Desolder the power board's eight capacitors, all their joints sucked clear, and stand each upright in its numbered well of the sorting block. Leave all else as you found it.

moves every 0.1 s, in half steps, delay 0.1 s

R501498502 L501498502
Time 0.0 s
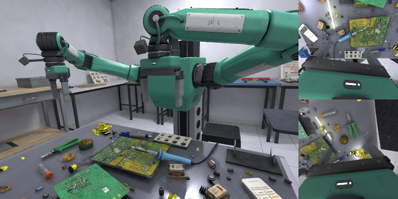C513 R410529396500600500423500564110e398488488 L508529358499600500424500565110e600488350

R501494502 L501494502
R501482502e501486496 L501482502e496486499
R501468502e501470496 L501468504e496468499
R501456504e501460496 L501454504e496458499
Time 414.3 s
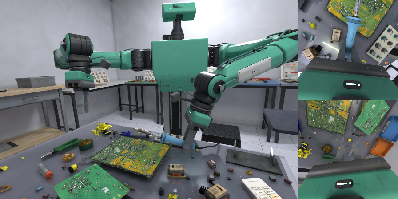C513 R444536367501598483502482402026e389486453 L526568364466594502506500600019e629490395

L494562500521508499500
L488564502e467554497
L487542505504500501500e472526497
L492524507
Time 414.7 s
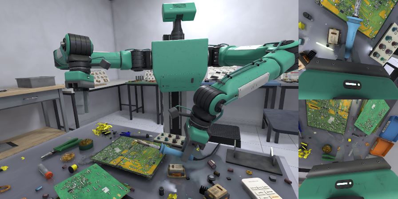C513 R444536367501598483502483402026e389486453 L524580364467593513509490599019e623500395

L498512505
L499506504
L501504502500500500510
L501502502499500498505
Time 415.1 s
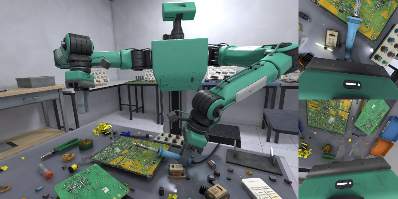C513 R445536367501598482502482402026e389486453 L523582364465593513509490599027e622502395

hold
hold
hold
hold
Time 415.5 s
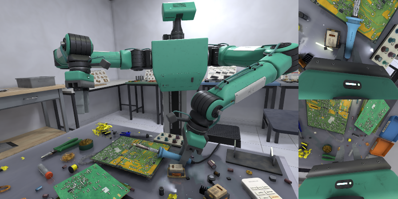C513 R444536367501598482502482402026e389486453 L523582364466593512509490599024e622501395

hold
hold
hold
hold
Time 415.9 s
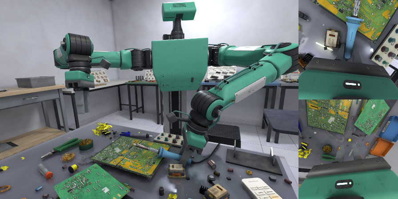C513 R444536367501598482502482402026e389486453 L523582364466593512509490599024e622501395

hold
hold
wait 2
L503494501500500500506
L506486500500500500507
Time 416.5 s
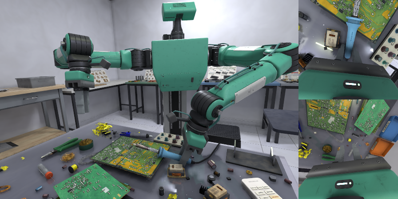C513 R444536367501598482502482402026e389486453 L523582364467593512509490599024e622501395

L518456496
L527426493
L528410490e526452502
L525408492e525452504
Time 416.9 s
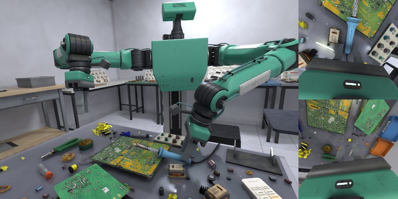C513 R444536367501598483502482402026e389486453 L527571363467593512509490599031e627494395

L519406493e521454505
L514408497e515454506
L511406496e510458505
L509412497e506462504
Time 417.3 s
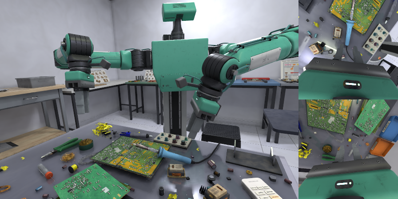C513 R444536367501598483502483402026e389486453 L530551361466593512509490599031e632483397

L508446499e503478503
L505482502e498494501
Le496500499
hold
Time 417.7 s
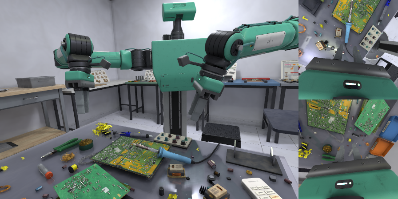C513 R444536367501598483502482402026e389486453 L532541361467593512509490599031e632479397

hold
hold
hold
hold
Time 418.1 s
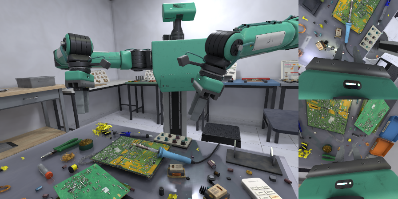C513 R444536367501598482502482402026e389486453 L531541361467593513509490599031e632479397

hold
hold
hold
hold
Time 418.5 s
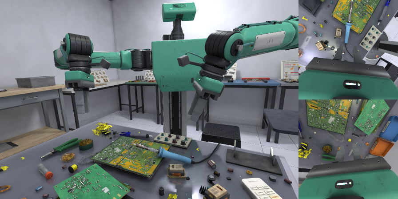C513 R444536367501598482502482402026e389486453 L531541361467593513509490599031e632479397

done
